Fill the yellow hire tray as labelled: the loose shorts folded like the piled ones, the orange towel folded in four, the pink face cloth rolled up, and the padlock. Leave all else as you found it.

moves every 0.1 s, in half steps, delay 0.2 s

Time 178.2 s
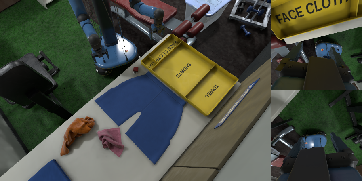C566 R424776443500600500406500466094e390738512 L535776498500600500406500466094e492742560

hold
B501499501
B504497503
R500500500 B508495506
B512492510
B515489513
B519487516
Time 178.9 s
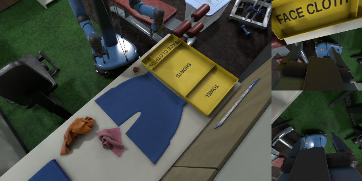C566 R425776440500600500406500465094e390738509 L536776497500600500406500465094e491742558

B522485518
B525483521
B528481523
B530480525
B532478527
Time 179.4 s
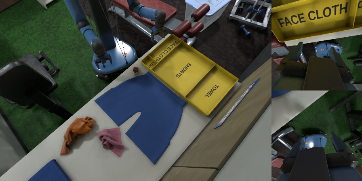C566 R433776426500600500409500458094e392738492 L539776491500600500409500458094e490742549

B534477529
B535476529
B536476530
B537476531
B537476531
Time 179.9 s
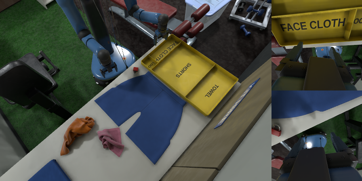C566 R445776407500600500414500448094e398738468 L543776483500600500414500448094e488742535

B536476530
B535476529
B534477528
B532478527
B530479526
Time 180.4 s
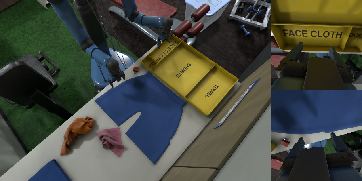C566 R461776388500600500421500439094e407738444 L550776475500600500421500439094e489742521

B528481524
B526483521
B522485518
B519487516
B516489514
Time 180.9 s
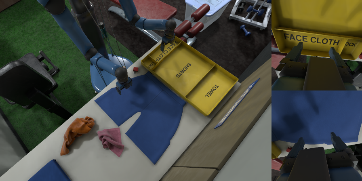C566 R475776375500600500427500432094e416738426 L556776469500600500427500432094e491742510

B512491510
B508494507
B504497504
hold
hold
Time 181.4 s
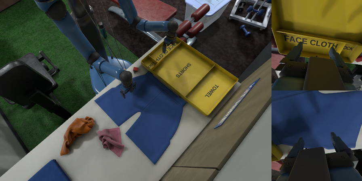C566 R480776371500600500429500430094e419738419 L557776468500600500429500430094e491742506

hold
B503500500
B507500500
B513500500
B517499500
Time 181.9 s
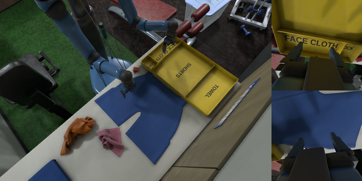C566 R480776371500600500429500430094e420738419 L558776468500600500429500430094e492742505

B522499500
B526500500
B529501500
B530500500
B532500500
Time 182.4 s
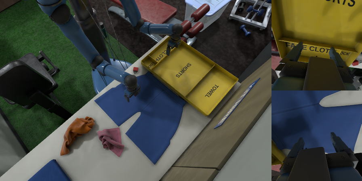C566 R490776360500600500429500430094e429738410 L568776457500600500429500430094e501742496

B534500500
B534500500
B533500500
B531500500
B529500500
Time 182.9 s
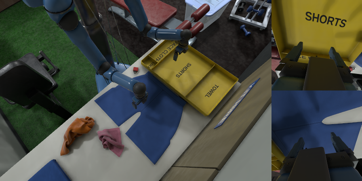C566 R502776348500600500429500430094e442738397 L580776445500600500429500430094e514742483

B526500501
B522500501
B518500500
B514500499
B509500500
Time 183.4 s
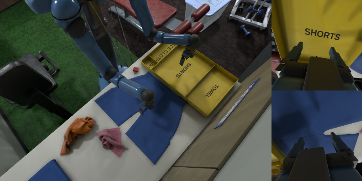C566 R512776339500600500429500430094e452738387 L590776436500600500429500429094e523742473

hold
hold
hold
hold
hold
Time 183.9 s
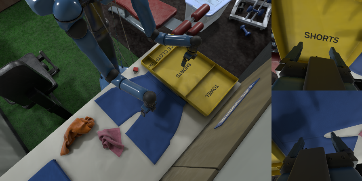C566 R513776337500600500429500430094e453738385 L591776434500600500429500429094e525742472

hold
hold
hold
hold
R481484475493508494500
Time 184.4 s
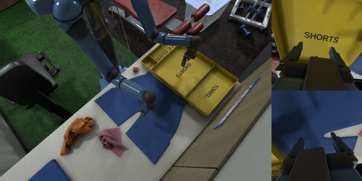C566 R514776337500600500429500430094e453738385 L591776434500600500429500429094e525742472

R465470450486516490500
R457464440484520490500
R455464440482520489500
R454466444482520489500
R454466444482520488500
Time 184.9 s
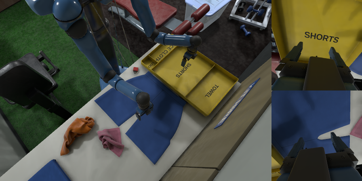C566 R505769325507599488420498440094e448740384 L591776434500600500429500429094e525742472

R452468443484520488500
R448468442484520490500
R448468442482520489500
R448470442482520489500
R446472444487520495500
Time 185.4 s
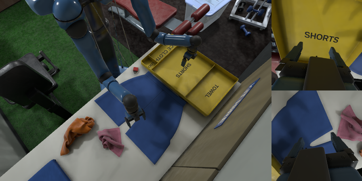C566 R491760309514594470410500457094e441741383 L591776434500600500429500429094e525742472

R441472445492520498500
R439472446494520501500
R439472446494520501500
R438474448494520501500
R434474449496520501500
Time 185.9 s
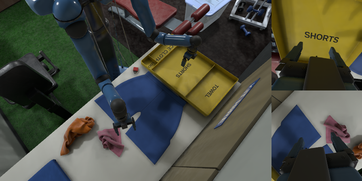C566 R474752293509591459403499476094e437740378 L591776434500600500429500429094e525742472

R432474451496520501500
R429474452494520501500
R429474452494520501500
R427474452494520501500
R425474453494520501500
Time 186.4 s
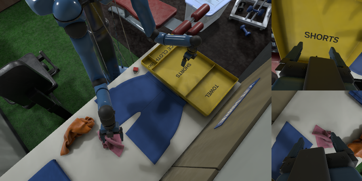C566 R454745279501589454400498495094e434737370 L591776434500600500429500429094e525742472

R424476455494520501500
R423476455494520501500
R420478456494520501500
R418478457494520501500
R418480457494520501500
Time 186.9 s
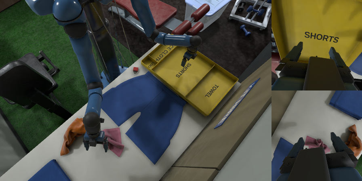C566 R435739267492586450401498513094e428733362 L591776434500600500429500429094e525742472

R416478457494520501500
R413478458494520501500
R413480458494520501500
R419482462494518501500
R450488478496512499500
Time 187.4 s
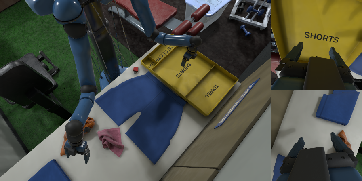C566 R409733254481583448406500533094e420727353 L591776434500600500429500429094e525742472

R483496494
hold
hold
hold
hold
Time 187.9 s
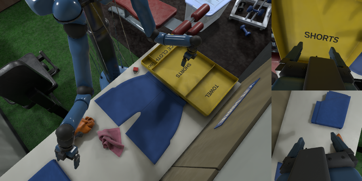C566 R405732253480583448407500536094e418725351 L591776434500600500429500429094e525742472

R537510501500490500497 L495498478500514500497
R573520503500480500493 L490496456500526500493
R588524503498476500500 L490494448500530500500
R588526503498476500490 L490494448500532500490
R585524504498476500500 L488496448500532500500
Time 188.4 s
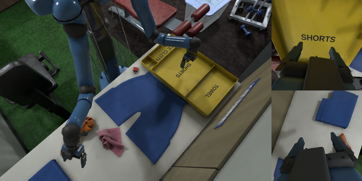C566 R420736253488583445403501523084e422727354 L589775425500600500417500444090e526741469

R585524506500478500496 L488494448500532500496
R585524506500478500500 L488494448500532500500
R585524504498476500497 L489494450498530500497
R585524504498476500500 L489494450498530500500
R585526506498476500497 L490496448500532500497
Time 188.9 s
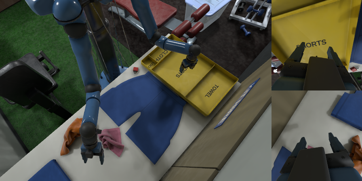C566 R442743254499582443400500503077e429730358 L586774412500600500405500468077e528739462

R585524506498478500500 L490494448500532500500
R585524504500478500496 L487494450500530500496
R585522504500476498500 L487494450500530500500
R585524506499476498497 L490496448498532501497
R585524506498476500500 L490496448498532501500
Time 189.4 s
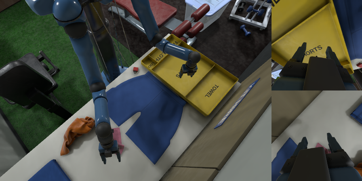C566 R465750255511582443402501481070e436730360 L583773398500600501400500498070e529735453

R585524506498476500497 L487494450500532500497
R585522506498478500500 L489494450500530500500
R585522506498478500496 L490494448498530500496
R585522506500476500500 L488494448498532500500
R583524506500476498497 L487494450500532500497
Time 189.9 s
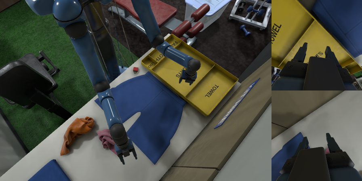C566 R489756257524581446408500460060e443728359 L580772384500600500404500528060e531729445

R583522506499476498500 L489494450500530500500
R584524508498476500496 L489494450500530500496
R584524508498478500500 L488494448498532500500
R584524508498478500497 L489496450498532500497
R584522508498476500500 L489496450500532500500
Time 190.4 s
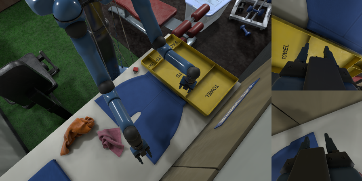C566 R513763259535580452419500441053e452721356 L577770370500600500417500555053e532721435

R577520506500478500500 L489494452500528500500
R546512505500488500500 L493494469500516500500
R514502501500496498500
R500498502 L500498502498500500500
hold
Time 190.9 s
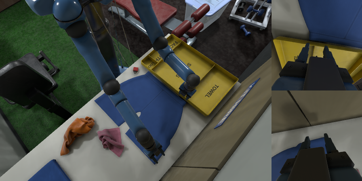C566 R528768260542580458429500430050e459711351 L575770360500600501429499571050e533714428

hold
R500502500
R500510500e500510500 L500510498e500508500
R500524500e500526502 L500524500e500524500
R498540500e500538500 L500538500e500538500
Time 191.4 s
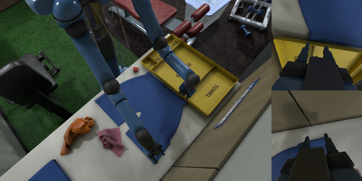C566 R528768260543580458429500429050e459712351 L575771360500600500429500570050e533715428

R500548500e500542500 L500548500e500542500
R500550500e500540500 L500552500e500542500
R500544500e500540500 L500546500e500542500
R500538500e500542500 L500540502e500542500
R500536500e500542500 L500536502e500542500
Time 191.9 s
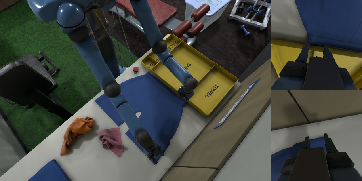C566 R528782260543580458429500429050e459722351 L575784360500600500429500570050e533726428

R500530500e500544502 L500530502e500542500
R500516500e500532502 L500516500e500528500
hold
hold
hold
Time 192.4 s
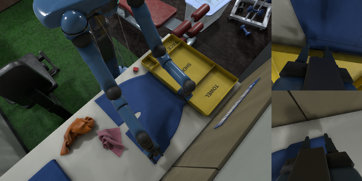C566 R528788260543580458429500430050e459731351 L575790360500600500429500570050e533734428

hold
R499512498 L498510500
R497522495 L499520498
R497522495 L499524498
R497518495 L498520500
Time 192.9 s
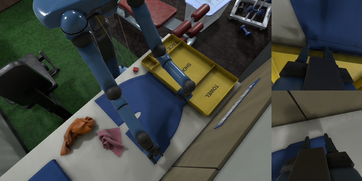C566 R528790259543580458429500429050e460730350 L575792360500600500429500570050e533734428

R497516497 L498518500
R496514499 L498516500
R498512500 L498512500
R500510498 L498510501
R500508500 L500508500
